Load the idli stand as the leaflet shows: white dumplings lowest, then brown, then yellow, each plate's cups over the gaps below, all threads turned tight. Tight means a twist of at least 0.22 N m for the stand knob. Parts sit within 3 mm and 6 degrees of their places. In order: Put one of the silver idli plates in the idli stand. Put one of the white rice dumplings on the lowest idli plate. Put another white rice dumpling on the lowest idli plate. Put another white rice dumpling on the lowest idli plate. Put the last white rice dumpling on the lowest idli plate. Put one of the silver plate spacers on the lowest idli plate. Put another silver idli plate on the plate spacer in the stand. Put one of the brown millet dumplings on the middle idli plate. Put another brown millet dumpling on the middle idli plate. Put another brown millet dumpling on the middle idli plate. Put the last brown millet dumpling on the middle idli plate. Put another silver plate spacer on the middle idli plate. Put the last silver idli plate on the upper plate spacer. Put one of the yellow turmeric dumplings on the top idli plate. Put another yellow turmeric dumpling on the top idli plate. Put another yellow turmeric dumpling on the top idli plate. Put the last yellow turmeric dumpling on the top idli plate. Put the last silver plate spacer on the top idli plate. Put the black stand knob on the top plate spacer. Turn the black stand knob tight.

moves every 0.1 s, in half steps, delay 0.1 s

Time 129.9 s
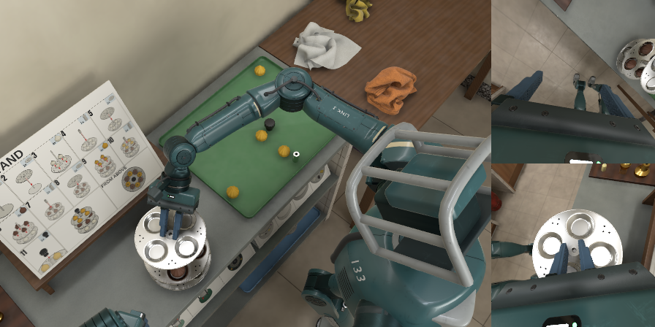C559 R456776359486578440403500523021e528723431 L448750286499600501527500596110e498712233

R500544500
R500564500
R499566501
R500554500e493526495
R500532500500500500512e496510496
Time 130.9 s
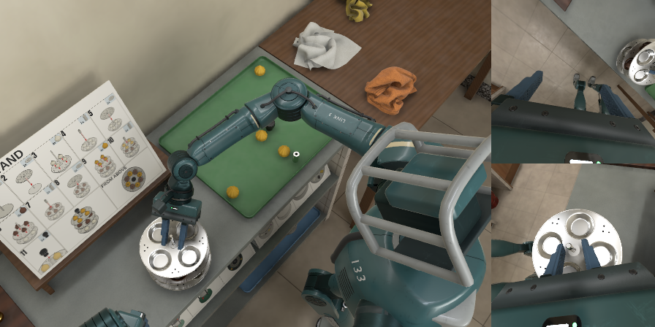C559 R456791359486578439403500523033e527731430 L448750287499600501527500596110e498711233

R509486525503500500500
R520472555504500499503
R535470581507504499500
R550488595511506498504e558468561
R563510600517508495500
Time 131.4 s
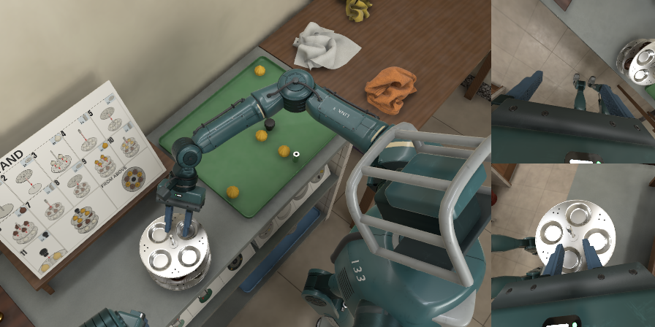C559 R460787369485580442403499524036e533728436 L448750287499600501527500596110e498711233

R567526596520510493504
R570540593522512491500
R569542591523512490504e560486540
R572544592523512490500e558484534
R570544590522510491503e556486530
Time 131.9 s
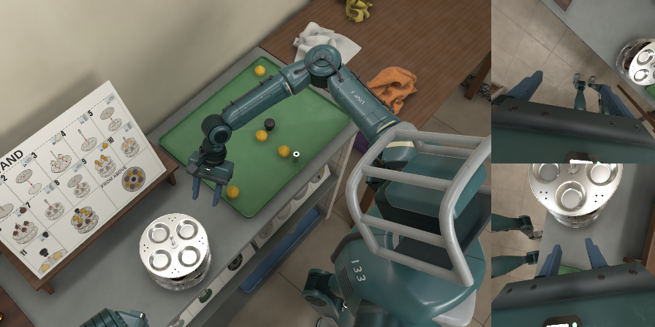C559 R477794394485590458406500533046e549723450 L448750287499600501527500596110e498711233

R568548584520510490500
R558550574519510491500
R541554549515508492500
R523552525509504495500
R510534508506502497500
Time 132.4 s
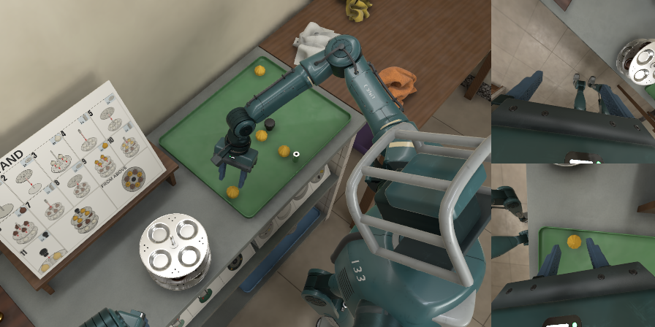C559 R492806414488596475409500541049e561722457 L448750287499600501527500596110e498712233

R503514503
hold
hold
R493522495
R489544491500500500497
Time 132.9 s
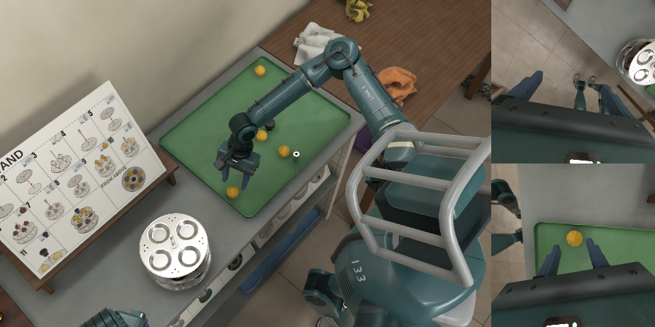C559 R493810415489597478409499542049e560724457 L448750287499600501527500596110e498712233

R492552491
R495540494500500500496
R497524497
hold
hold
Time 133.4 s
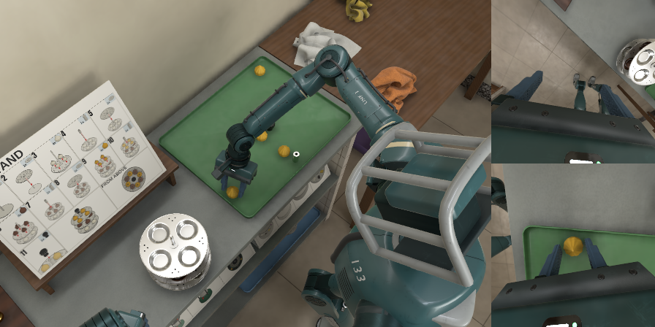C559 R492820413490597478409500542044e555729455 L448750287499600500527500596110e498712233

R500498500500500500497
R500500500500500500496
R500500500
R500500500500500500497
hold
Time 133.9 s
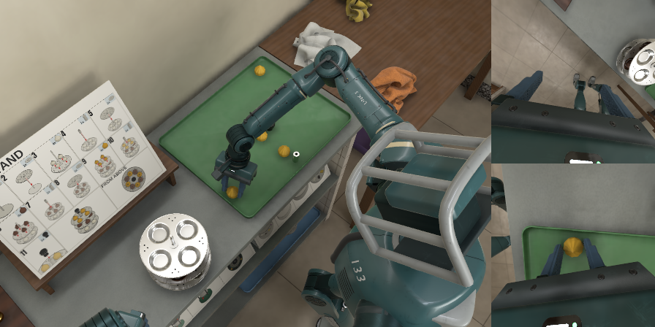C559 R492821413490597478409500542040e555729454 L448750287499600501527500596110e498712233

R500500500500500500497
hold
hold
R500500500500500500497
hold
hold
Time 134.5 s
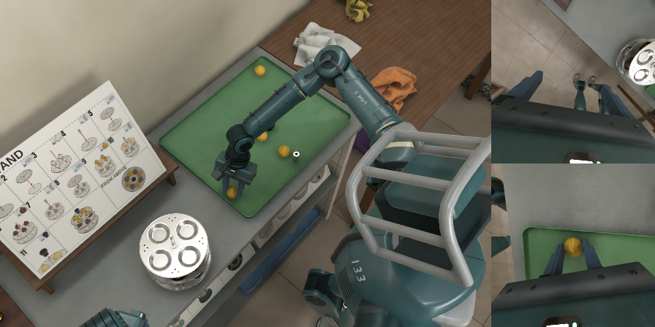C559 R492820413490597478409500542034e555729454 L448750287499600501527500596110e498712233

hold
R500472497500500500497
R495442491500500500496
R483416475500502500509
R472414457500502500497e478458485
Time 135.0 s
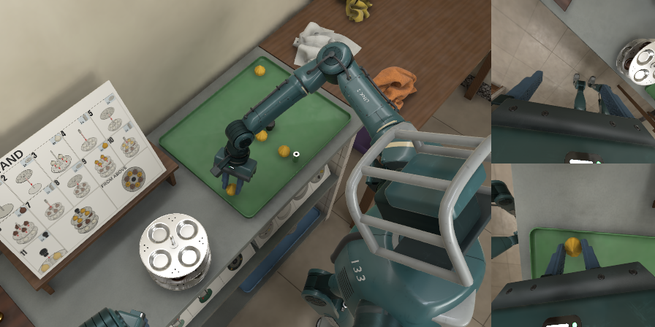C559 R491813412489597478409500542031e556726455 L448750287499600500527500596110e498712233

R458418438500504500500
R451430428499504499500
R450438424499506499496
R448440421500506500509
R446444419500504500497e441470446
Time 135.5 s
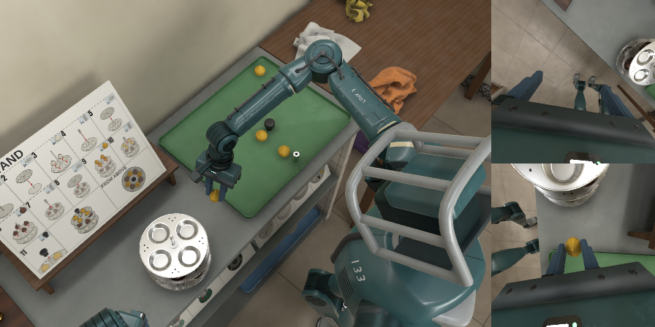C559 R481795397489597478411500545029e547718448 L448750287499600500527500596110e498712233

R446448419499504501509e442472442
R446458422499504501500e446480441
R450474427500504500500e448492439
R461500441500504500500e456504448
R471520459e469512463
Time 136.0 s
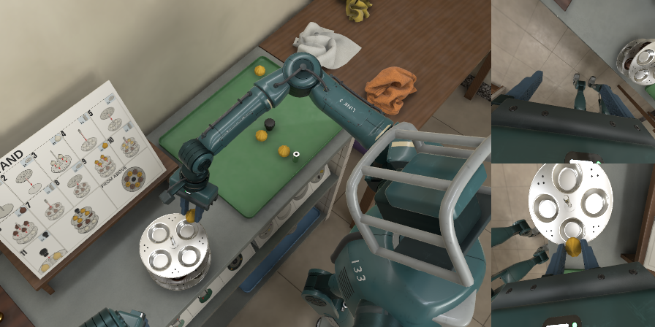C559 R468784376489597479413500549029e532712433 L448750287499600500527500596110e498711233

R484520479
hold
R500500500
hold
R500502500
R501512499
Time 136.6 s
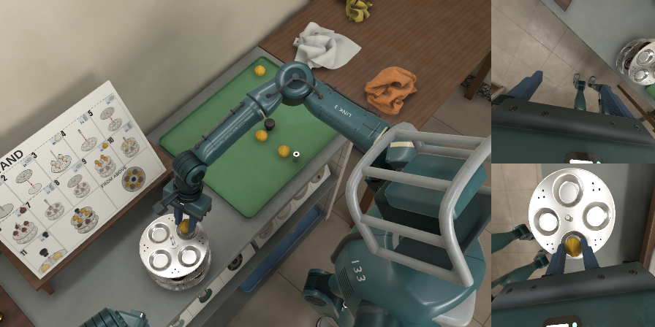C559 R464787371488597479413500550029e528714427 L448750287499600501527500596110e498712233

R501524499
R501526499
R499520499
R500512500
hold
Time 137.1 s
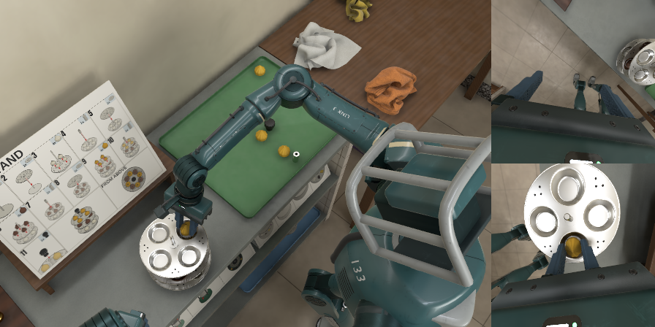C559 R464791370488597479413500550029e527716427 L448750287499600500527500596110e498712233

hold
hold
R500500500500500500515
hold
hold
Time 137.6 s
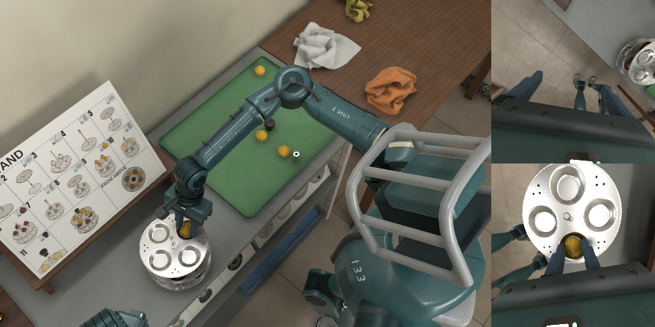C559 R464792371488597479413500550036e527717427 L448750287499600501527500596110e498712233

hold
hold
hold
R512482519
R525464542
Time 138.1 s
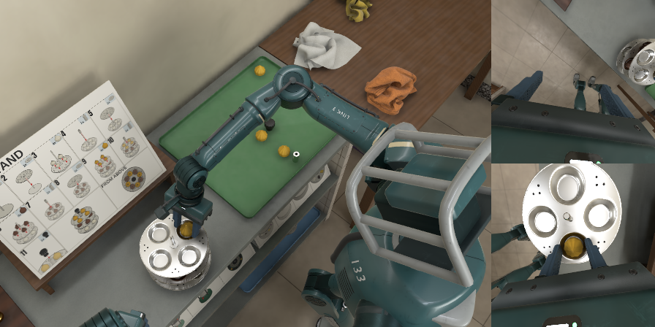C559 R464792371488597479413500550044e527717427 L448750287499600501527500596110e498712233

R537460569e551476556
R547472585499498501500e566482567
R552490596e576494572
R553508598497498500500e577508568
R552518596497496500500e577518562
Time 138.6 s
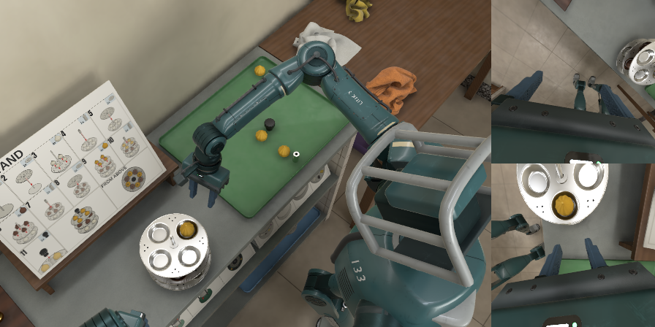C559 R475785391487597478413500549044e541713442 L448750287499600501527500596110e498712233

R550522595497496500503e575522554
R550524598499498501500e580526549
R550526598499498501500e578526542
R550526598499498501500e577522535
R552526596497496500500e574522528
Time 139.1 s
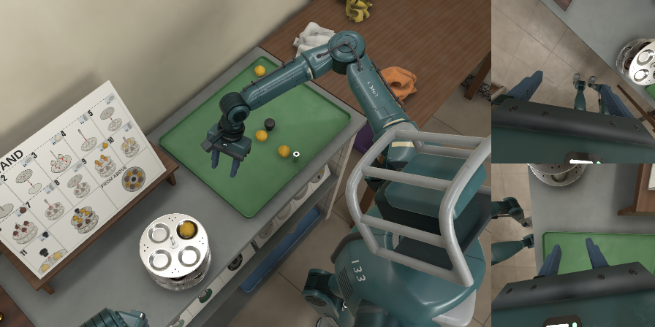C559 R488791416486596475411500547047e561718456 L448750287499600501527500596110e498711233

R552524596497496500500e575522524
R552524596499498501500e567520518
R549524596499498501500
R550524598497498503503
R549524596
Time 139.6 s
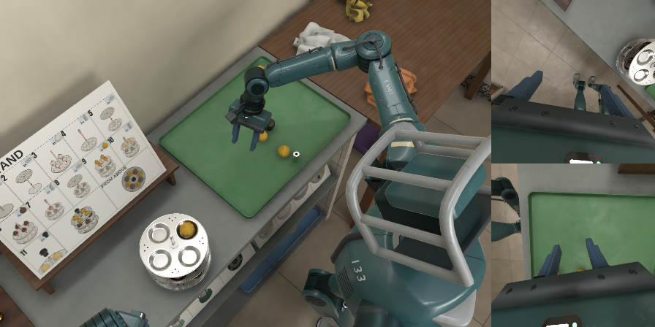C559 R501797441486595472410500544049e579724462 L448750287499600501527500596110e498711233

R550526595499498501500
R546530587497496500500
R543536580
R527542554499498501500
R515544529
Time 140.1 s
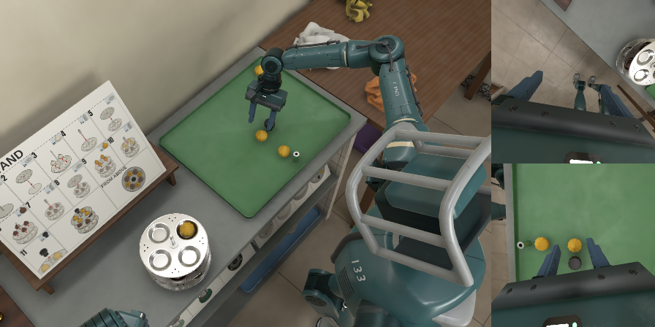C559 R512805464486594469409500542050e589729463 L448750287499600501527500596110e498711233

R505530509
R501512501
hold
hold
hold
R496522493500500500497e490500501
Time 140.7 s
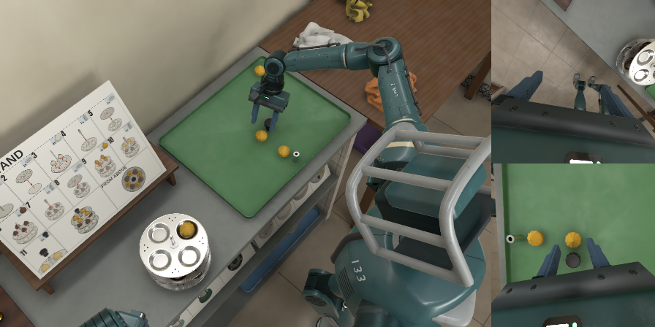C559 R514810466485594469409500542050e589731463 L448750287499600501527500596110e498711233

R495544486500500500496e482502500
R495552486
R496540490500500500497
R499524496
hold
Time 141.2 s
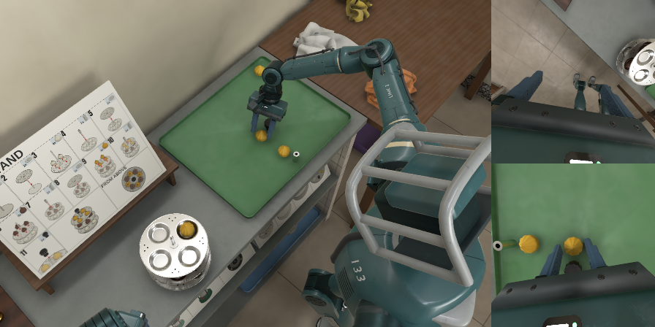C559 R513819463485594468409500542043e585732463 L448750287499600500527500596110e498711233

hold
R500500500500500500497
R500500500
R500500500500500500497
hold
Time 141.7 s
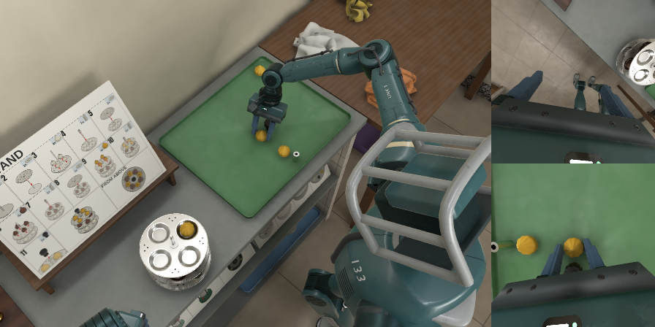C559 R513820463485594468409500542040e584732463 L448750287499600501527500596110e498711233

R500500500500500500497
hold
hold
hold
R496470496500500500497
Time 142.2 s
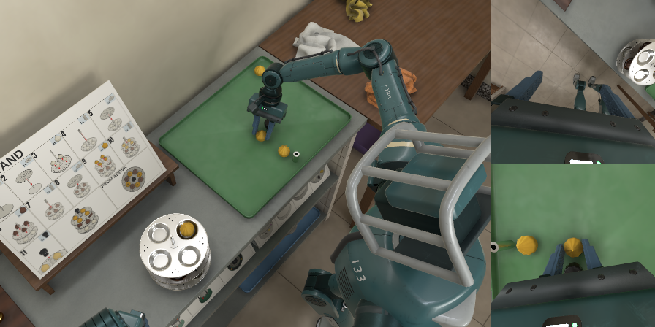C559 R513820463485594468409500542035e584732463 L448750287499600501527500596110e498711233

R489438488500500500496
R469420469500498500509
R450424448500496500497
R434440430500494500500e455476495
R426456421500494500500e438472491
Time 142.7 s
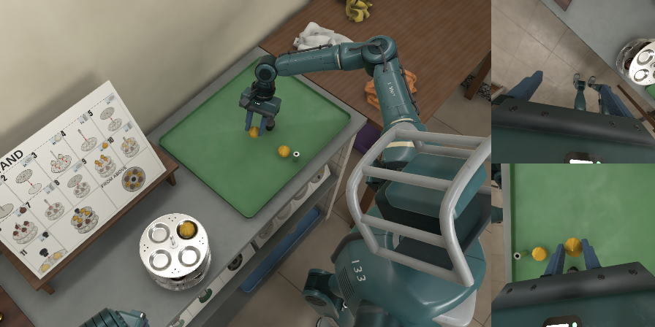C559 R505805455486594469408499540032e585729463 L448750287499600500527500596110e498711233

R424466418499494499500
R422470417499494499500
R422470417500494500500
R424470418500494500500
R422470417499494501500e417480464
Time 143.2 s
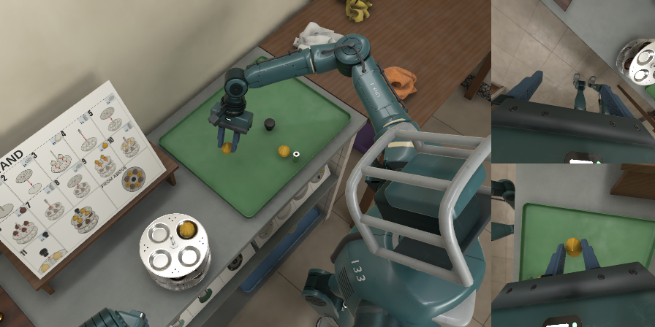C559 R486796434488594468406500535031e566724459 L448750287499600500527500596110e498711233

R421470418499494501500e417484459
R422470419501494501500e422490455
R422470417500494500500e419492446
R422470417500494500500e420490438
R424470418499494501500e424492434
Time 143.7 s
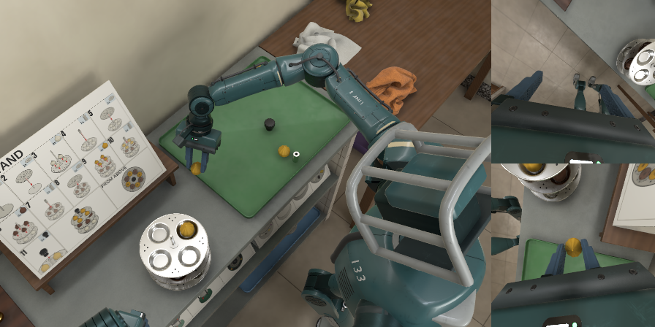C559 R468789415490594467405500530031e545720447 L448750287499600500527500596110e498711233

R427472415499494501500
R428472411500494500500
R434474406501494501500
R440474403501494501500e441500408
R452478398500494500500e450502405
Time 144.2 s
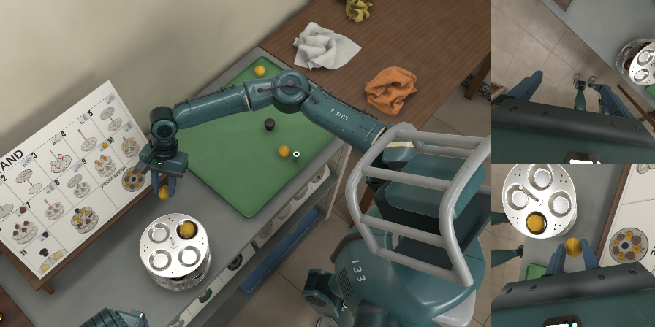C559 R448781389492594467403500524031e526720427 L448750287499600500527500596110e498711233

R463482393500494500500e460500407
R487490387499494501500e472496433
R507496389500494503500
R521510398500494503500
R526526412500496500500
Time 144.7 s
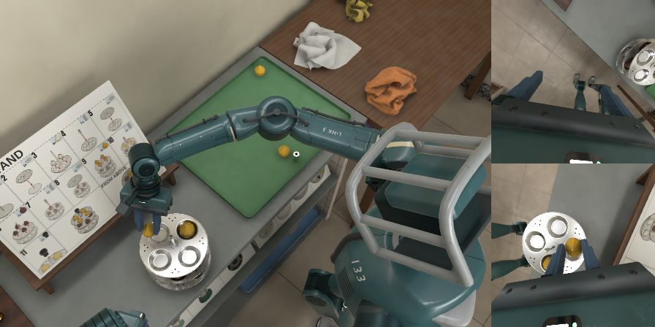C559 R444778361493594466402500519031e517719407 L448750287499600500527500596110e498711233

R526540436
R523542463500498500500e499506499
R514528485
R504510496
hold
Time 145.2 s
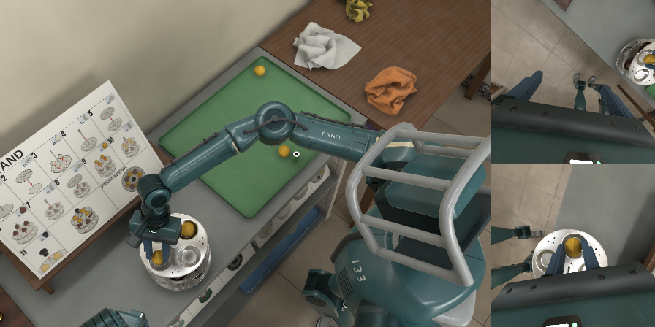C559 R449786349494594466401500517031e517721405 L448750287499600500527500596110e498712233

hold
R501512501
R503524503
R500528503
R500520503
R500510500
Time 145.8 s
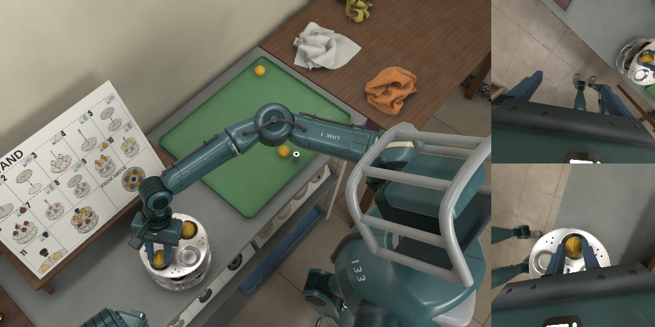C559 R449790350494594466401500517031e516723405 L448750287499600501527500596110e498711233

hold
hold
hold
R500500500500500500513
hold
hold
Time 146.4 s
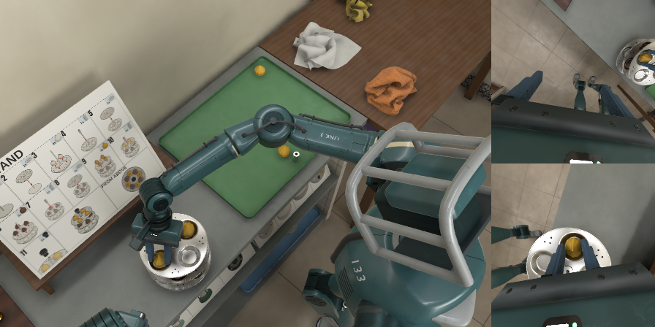C559 R449792350494594466401500517033e516724405 L448750287499600501527500596110e498711233

hold
hold
hold
R501472501
R505442506
R520420525500498500500e517448533
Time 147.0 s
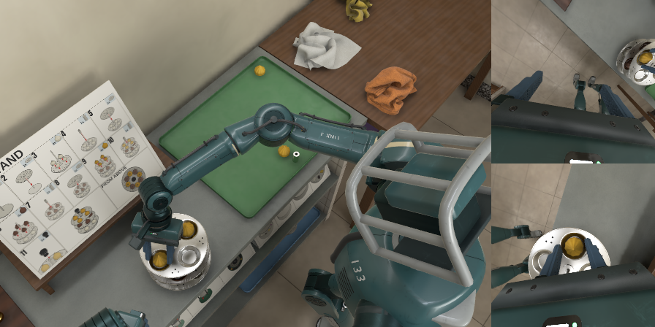C559 R449788350494594466401500517044e516723405 L448750287499600501527500596110e498711233

R536424546501494499500e528444552
R553448568501492499500e541454576
R564478580503492500500e551470589
R569498589503490500500e555484591
R569506589501490499503e558494585
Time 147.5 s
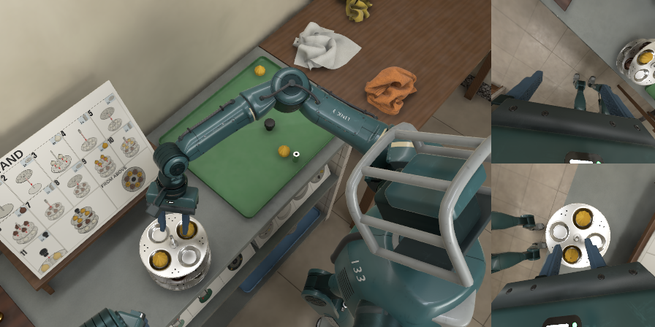C559 R461775365495594467401499512044e525711421 L448750287499600501527500596110e498712233

R570512587503490497500e562496578
R570514587503490497500e564498571
R568514587504490499500
R568518587503490500500
R569520589503490500500
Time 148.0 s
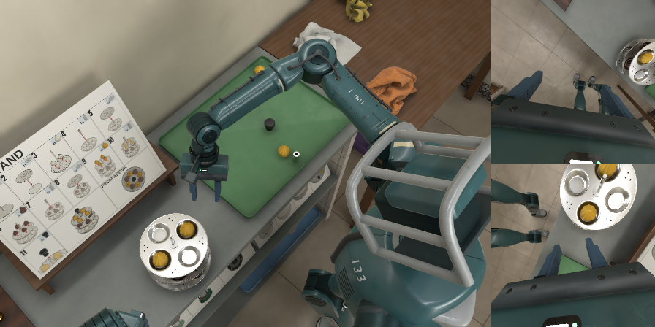C559 R478778388498595469400499503047e541710441 L448750287499600501527500596110e498711233

R569524589503490497500e574514552
R568526587503490497500e576512545
R566528586504490499500e577516541
R569530586503490500500e579520537
R566532586503490500500
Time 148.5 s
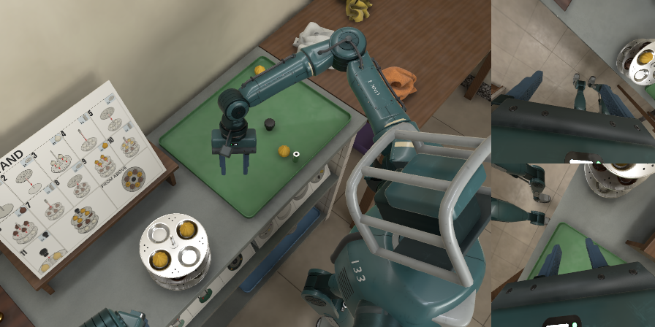C559 R496784411501596471400500494047e561715455 L448750287499600501527500596110e498712233

R565536584503490500500
R566538583504490499503
R566540583504492499500
R564540583504492499500
R564542583503490500500
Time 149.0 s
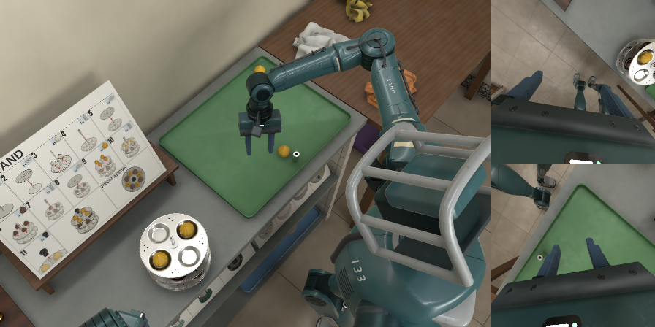C559 R513793432503596474401499486050e581722462 L448750287499600501527500596110e498712233

R562542581503490500500
R560546573503492500500
R555548561503494500500
R542550540501494499500
R527548518501496499500
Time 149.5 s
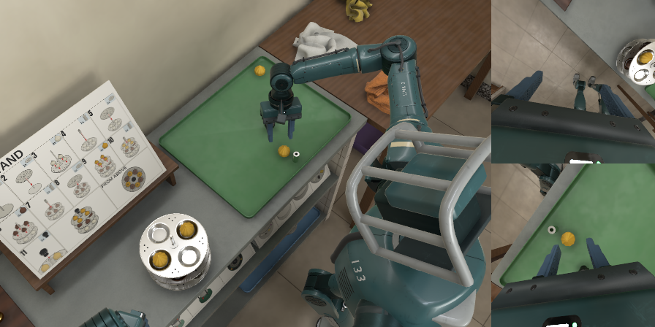C559 R528805451505597475402499478050e596729463 L448750287499600501527500596110e498712233

R512532505
hold
hold
hold
hold
R499522490500500500497
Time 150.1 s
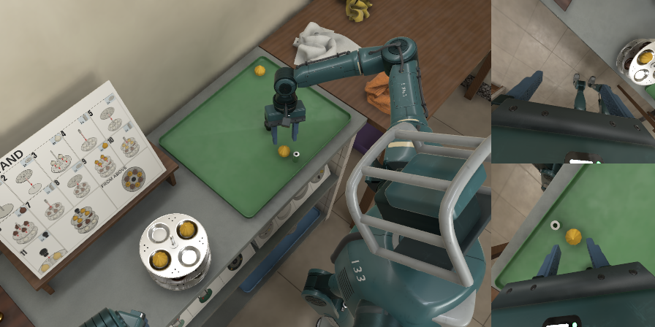C559 R530810452506597476403500477050e597730463 L448750287499600501527500596110e498712233

R501542480500500500496
R502550482
R502542490500500500497
R502524496
R501510499
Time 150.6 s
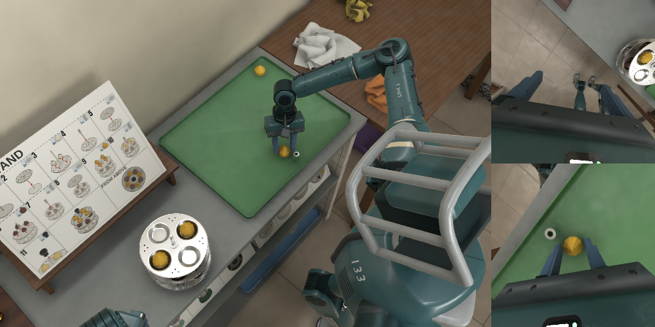C559 R531820449506597476403500477043e594731463 L448750287499600500527500596110e498712233

hold
R500500500500500500497
R500500500500500500496
hold
R500498500500500500497
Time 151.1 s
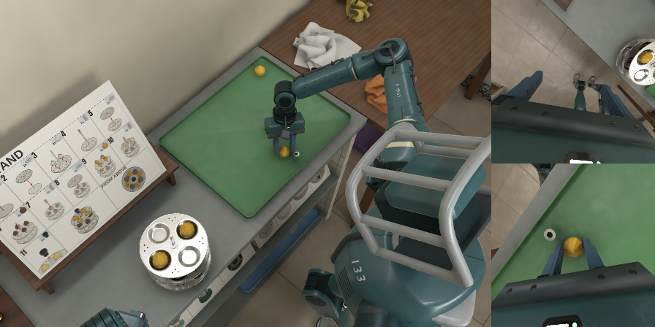C559 R531820449506597476403500477039e594731463 L448750287499600501527500596110e498712233

hold
R500500500500500500497
hold
hold
hold
R499500499500500500497
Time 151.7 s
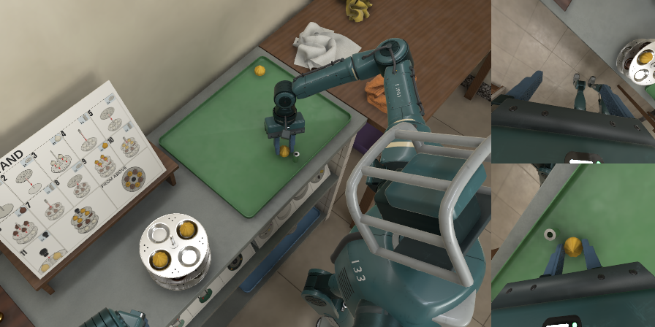C559 R531820449506597476403500477034e594731463 L448750287499600501527500596110e498712233

R499500499500500500496
R500500500500500500509
R500500500500500500497
hold
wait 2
R497470497
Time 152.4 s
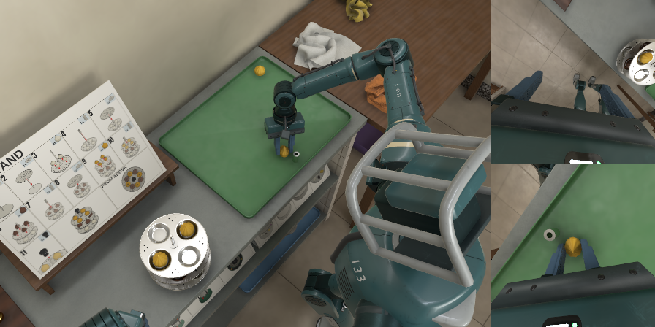C559 R531820449506597476403500477030e594731463 L448750287499600501527500596110e498712233

R489440491
R467424473501502501500
R446426452500504500500
R430442437499504499500
R420458429499506499500
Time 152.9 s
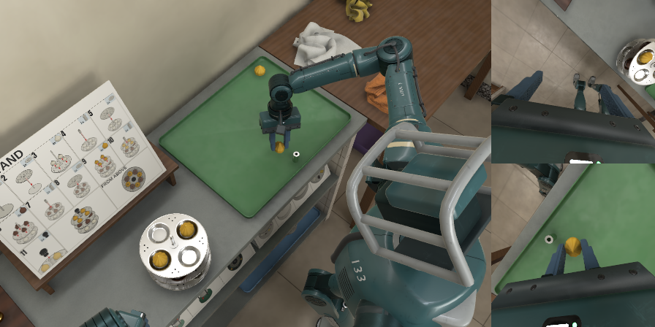C559 R524807443505597476402500479030e593729463 L448750287499600500527500596110e498712233

R416470425500506500500
R415472426500506500500
R413474425499506501500
R415474426499506501500e408482473
R416474425499506501500e407480465
